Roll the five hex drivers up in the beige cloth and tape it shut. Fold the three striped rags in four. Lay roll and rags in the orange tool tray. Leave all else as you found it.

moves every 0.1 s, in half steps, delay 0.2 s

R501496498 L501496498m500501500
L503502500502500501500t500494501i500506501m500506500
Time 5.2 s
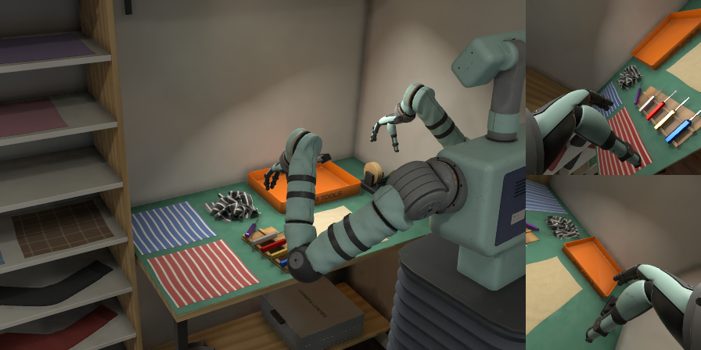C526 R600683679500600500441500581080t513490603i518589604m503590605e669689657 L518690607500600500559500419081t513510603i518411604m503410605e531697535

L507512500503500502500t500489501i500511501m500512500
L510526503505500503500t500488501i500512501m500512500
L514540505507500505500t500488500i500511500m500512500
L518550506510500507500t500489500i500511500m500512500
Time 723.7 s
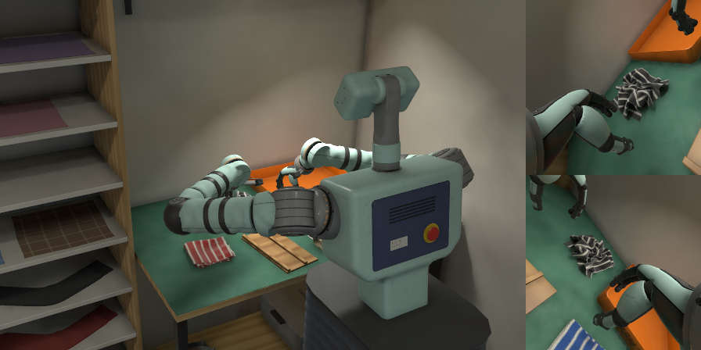C526 R525728680498600503439497579051t513507605i518572605m503571605e614698665 L477730662497600507537508408052t513493605i518429606m503429605e456688569

R482502512503518502500 L484504498498486499500
R490500507502512501500 L490502497497490500500
hold
R501498498502502501500
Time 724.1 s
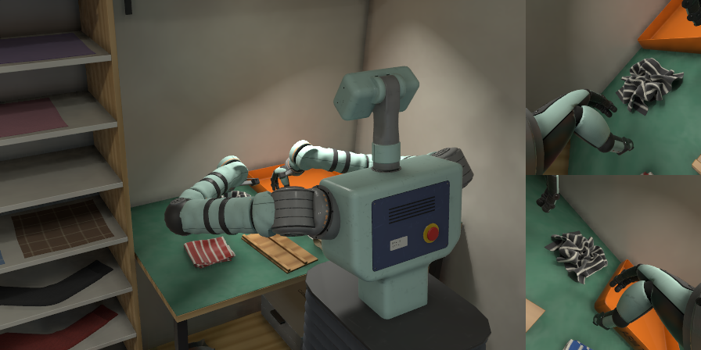C526 R520729684498600504451495587051t513507605i518572605m503571605e607698663 L473732662497600505547505412052t513493605i518429606m503429605e457688570

hold
hold
R496500502t500504500i500497500m500497500 L500496500
R488504506498500499500t500506500i500491500m500492500
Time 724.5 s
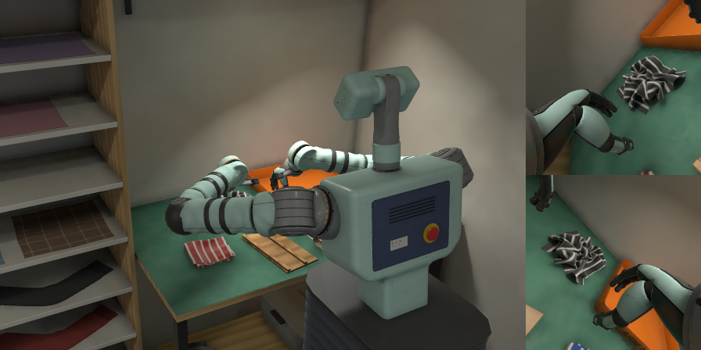C526 R520729684497600505452494587051t513507605i518572605m503571605e607698663 L473732662497600504548505412052t513493605i518429606m503429605e457688570

R477508511i500490500m500490500 L497498500
R468510514498500499500t500505500i500495500m500495500 L494498501
R465512515t500504500i500496500m500496500 L494496501
R464514516497500500500t500504500 L494496501
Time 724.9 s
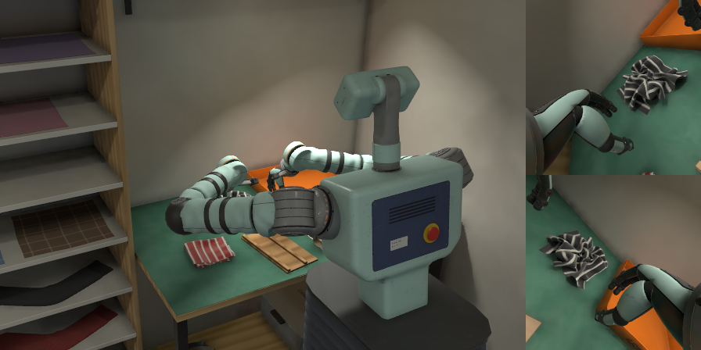C526 R515732686499600504452496588037t513513605i518563605m504563605e602697662 L472732663497600504548505412052t513493605i518429606m503429605e457688570

R463512518t500500499i500499500m500499500 L496496502503500500500
R466514517500500500500t500505499i500497499m500498499 L496496502
R468514517500500500500t500502500i499500500m500499500 L494496501
R474516516t500503500i500498500m500499500 L496496502
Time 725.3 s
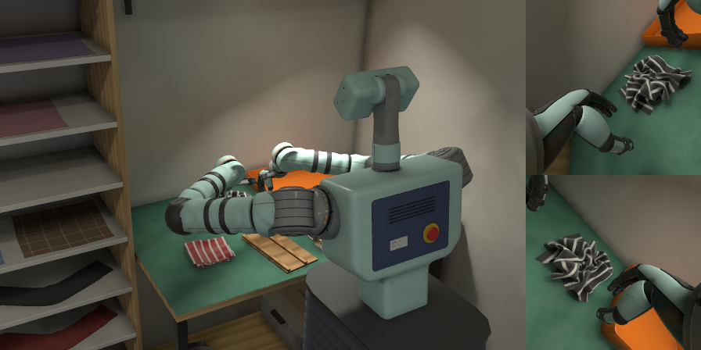C526 R507736690500600502452498588031t513516604i518560605m504561605e593695659 L471732663497600505548506412052t513493605i518429606m503429605e457688570

R479520512t500508499i500495500m500497500 L499498502
R486522510t500500501i500501500m500501500 L499498502502500501500
R490520510 L499498502
R491520509 L500498500
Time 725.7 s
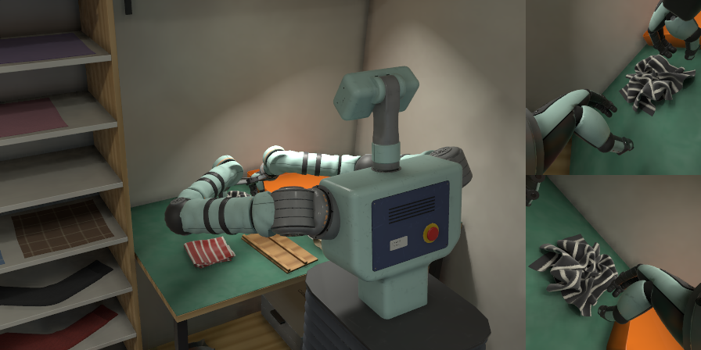C526 R502740693500600502452499588023t513522604i518557605m504559605e587694656 L470732664497600506548506412052t513493605i518429606m503429605e457688570

R495520507t500498500 L502498501502500501500
R499518502 L502498501
R503518500
R503516500 L501498498
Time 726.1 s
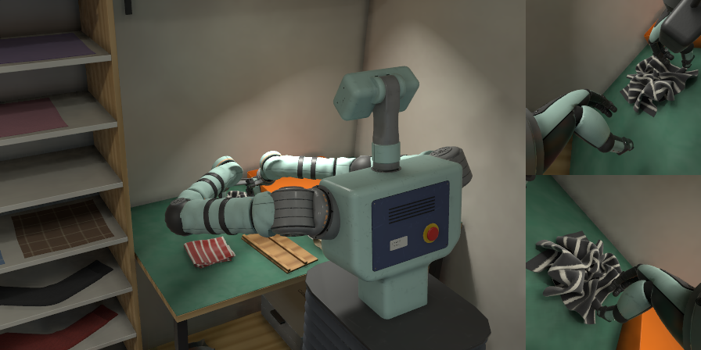C526 R499746695499600502452498588030t513518605i518561605m504561605e583694653 L469733665497600507548507412052t513493605i518429606m503429605e457689570

R501510498
R503504500 L503498500
R504500498 L503498500
hold
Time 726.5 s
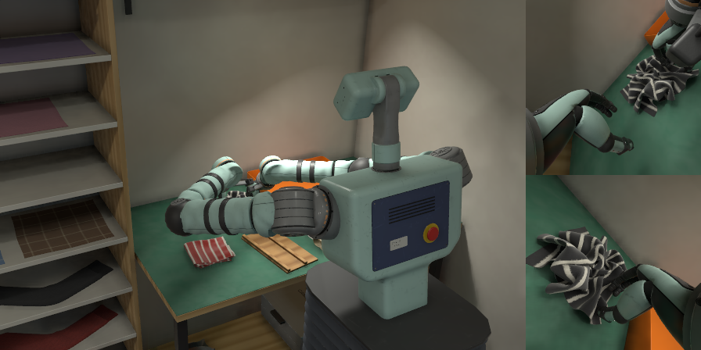C526 R499749695499600502452498588030t513518605i518561605m504561605e582695652 L469733665497600507548507412052t513493605i518429606m503429605e457689570

hold
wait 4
R506494499
hold
R504496498
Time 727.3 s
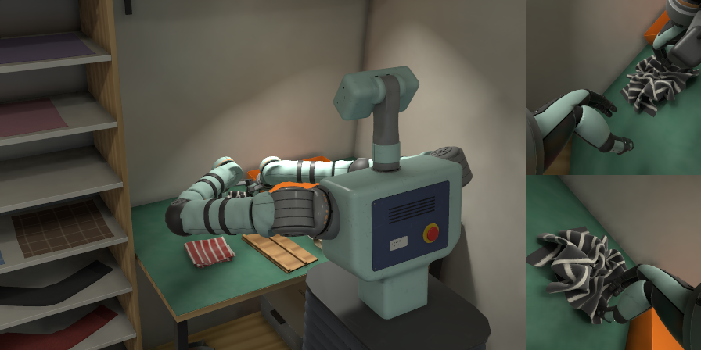C526 R499750695499600502452498588030t513518605i518561605m504561605e582695652 L469733665497600507548507412052t513493605i518429606m503429605e457689570

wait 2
R504498498
R504500498
R502504497
R502506497
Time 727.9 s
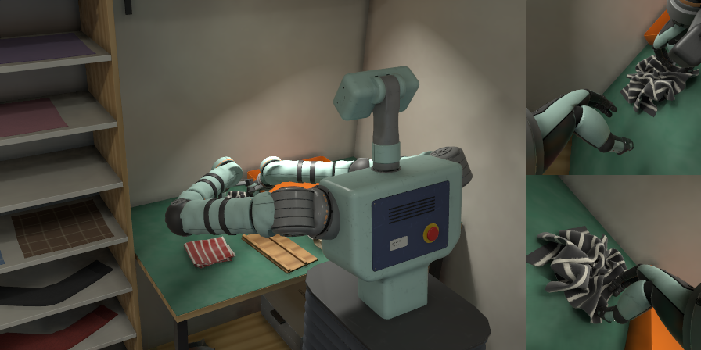C526 R499750695499600502452498588030t513518605i518561605m504561605e582696652 L469733665497600507548507412052t513493605i518429606m503429605e457689570

R502504497
R503502495497500500500
hold
R504498498500500500500
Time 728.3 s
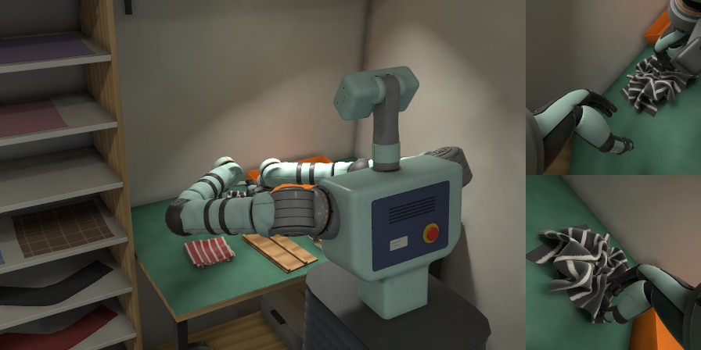C526 R499752695499600502452498588030t512518605i518561605m504561605e582696651 L469733665497600507548507412052t513493605i518429606m503429605e457689570

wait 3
R504500498
Rt501498500
R504502498
hold
hold
Rt500501500i500498500m500498500
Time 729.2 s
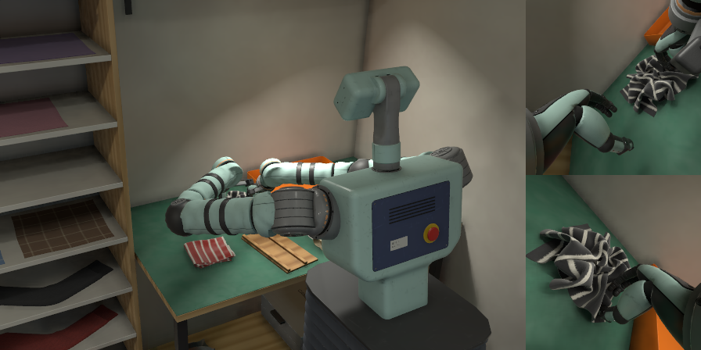C526 R499752695500600501452499588029t512519604i518561605m504561605e582696651 L469733665497600507548507412052t513493605i518429606m503429605e457689570

Rt500503500i500496500m500495500
hold
R503502500t500504500i500496500m500495500
Ri500496500m500495500
Rt501504500i500496500m500495500
Rt501505500i500496500m500495500
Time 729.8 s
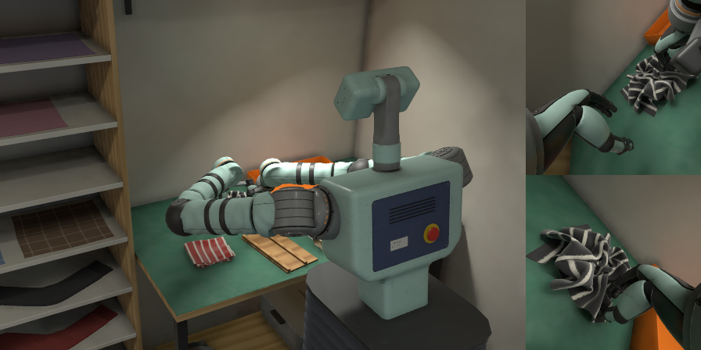C526 R499752695500600501452499588023t512519604i518556605m504555605e581696651 L469733664497600507548508412052t513493605i518429606m503429605e457689570

Rt501501500i500495500m500495500
Ri500495500m500495500
Ri500495500m500495500
Ri500495500m500494500
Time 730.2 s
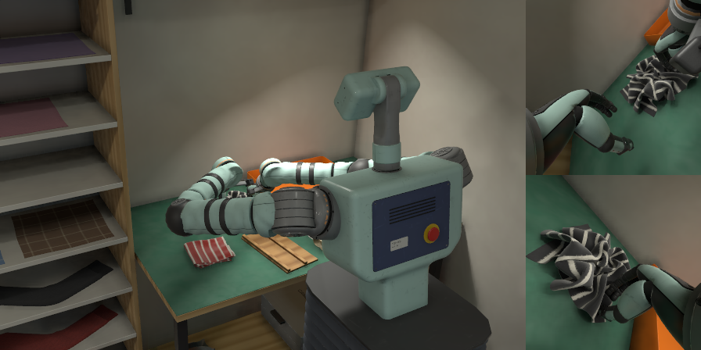C526 R499752695500600501452499588018t512519605i518551605m504549606e581696651 L469733665497600507548507412052t513493605i518429606m503429605e457689570

Ri500495500m500494500
Ri500494500m500499499
R505502496i500494499
Ri500494498
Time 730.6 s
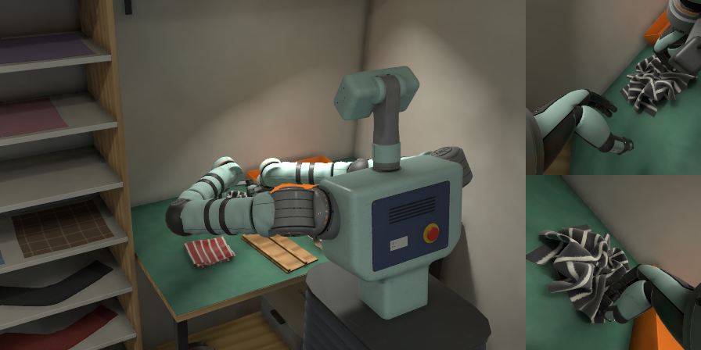C526 R499752695499600501452499588014t512520605i518545606m503547606e581696651 L469733665497600507548507412052t513493605i518429606m503429605e457689570

Rt500504500i500497499m500498500
Rt501508499i500497499m500497499
Rt501511498i499496499m500496499
R504502501t501511498i499495498m500496499
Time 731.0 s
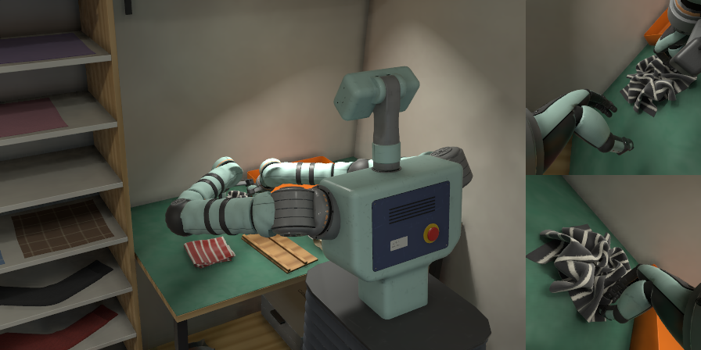C526 R499752695500600501452499588009t512522604i518540605m503545605e581696651 L469733665497600507548507412052t513493605i518429606m503429605e457689570

R504502501t501510498i499495498
Rm500498499
Rm500498499
R504504501t501510497i500496498
hold
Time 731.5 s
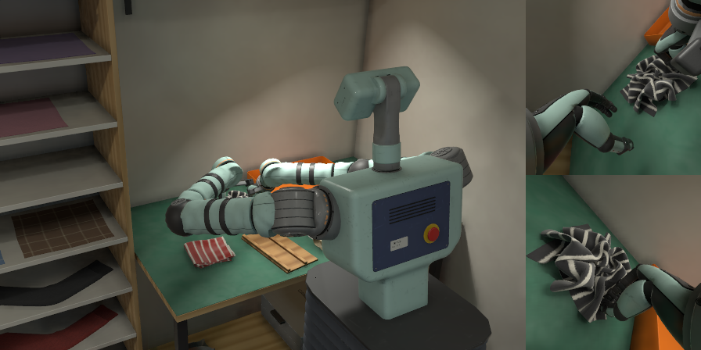C526 R499752695500600501452499588002t512526604i517538604m503542604e581696651 L469733664497600507548508412052t513493605i518429606m503429605e457689570

R504502501
Rt501509498m500498500
hold
hold
Ri500495498
hold
Rt501510497m500498499
Rt501511497i499495498m500497499
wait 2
R503498500t502516495i498492496m501496498
R504500501t502518495i498491496m501495498
Rt502518494
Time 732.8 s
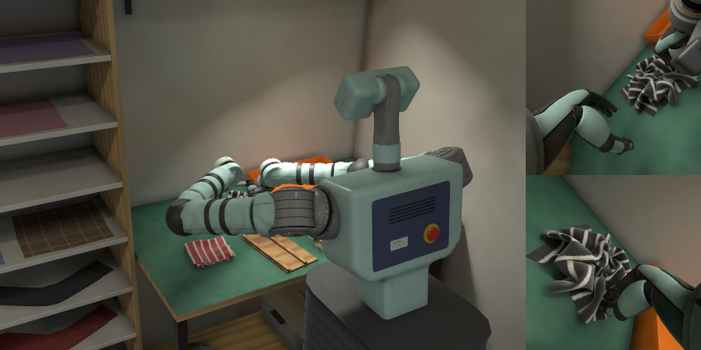C526 R499752695500600501452499588000t512526604i518537604m503540604e581696651 L469733665497600507548507412052t513493605i518429606m503429605e457689570

R506498499
R506496499
R507492500
R508488499
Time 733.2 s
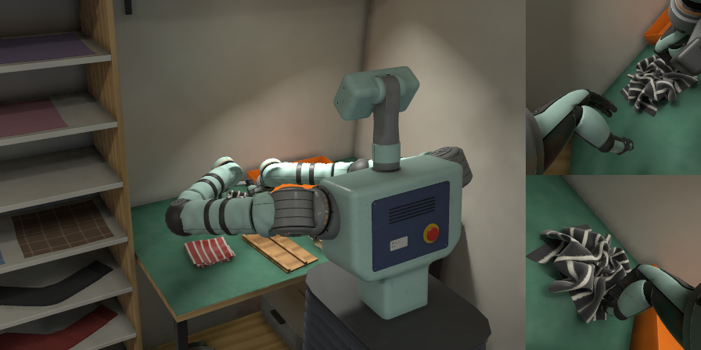C526 R499752695500600501452499588000t512526604i517537604m504539604e582696651 L469733665497600507548507412052t513493605i518429606m503429605e457689570

R507488497
R505492496
hold
hold
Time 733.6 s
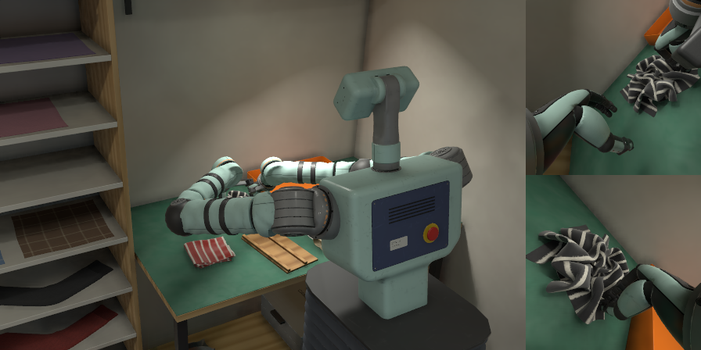C526 R500750695499600501452499588000t512526604i517537604m504539604e583696652 L469733665497600507548507412052t513493605i518429606m503429605e457689570

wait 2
R508492499 L502498501
R511488498 L503498502502500501500
R514482498 L504500505505498503500
R521478498 L504502505505498503500
